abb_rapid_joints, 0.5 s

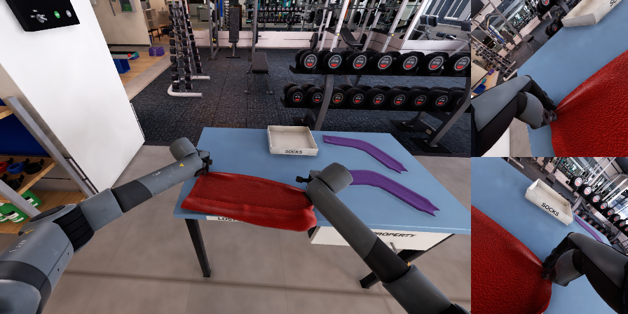R joints 21 35 -30 98 13 -71 50, 624 -238 821, 1 1 -100, 98 -20 1, 0, tips 16 34 124, 24 51 125, 6 52 125, -13 47 121. L joints 43 44 -52 82 37 -53 43, 697 203 820, 0 -1 -100, -100 10 0, 0, tips 16 -36 124, 24 -51 125, 6 -52 124, -13 -47 121. Torso joints 640. Base. Camera 131 9 1404, 75 8 -66, 10 -99 0
T_ROB_R: MoveAbsJ [20.7,35.0,-29.7,97.9,13.5,-71.4,50.0], vmax, fine, tool0;
T_ROB_R: g_MoveTo 0.3;
T_ROB_R: Set_thumb [16.2,34.4,124.3];
T_ROB_R: Set_index [23.8,50.5,125.0];
T_ROB_R: Set_middle [5.6,51.9,124.9];
T_ROB_R: Set_ring [-12.6,47.2,121.3];
T_ROB_L: MoveAbsJ [42.6,43.8,-51.5,81.8,37.3,-52.9,42.5], vmax, fine, tool0;
T_ROB_L: g_MoveTo 0.0;
T_ROB_L: Set_thumb [16.3,-35.7,124.0];
T_ROB_L: Set_index [23.8,-50.7,125.0];
T_ROB_L: Set_middle [5.6,-52.0,124.4];
T_ROB_L: Set_ring [-12.6,-47.2,121.2];
Set_torso [640.3];
Set_base [0.0,0.0,0.0];

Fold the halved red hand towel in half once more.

T_ROB_R: MoveAbsJ [31.4,36.9,-26.2,99.4,20.6,-78.8,45.4], vmax, fine, tool0;
T_ROB_R: g_MoveTo 0.0;
T_ROB_R: Set_thumb [22.3,73.3,104.6];
T_ROB_R: Set_index [21.8,28.3,114.1];
T_ROB_R: Set_middle [5.6,39.9,118.9];
T_ROB_R: Set_ring [-12.2,48.0,121.3];
T_ROB_L: MoveAbsJ [48.3,48.5,-46.2,87.8,42.4,-61.0,41.1], vmax, fine, tool0;
T_ROB_L: Set_thumb [22.3,-73.8,104.5];
T_ROB_L: Set_index [21.7,-27.9,113.8];
T_ROB_L: Set_middle [5.6,-40.9,119.3];
T_ROB_L: Set_ring [-13.1,-47.8,121.2];
Set_base [0.1,0.0,0.0];
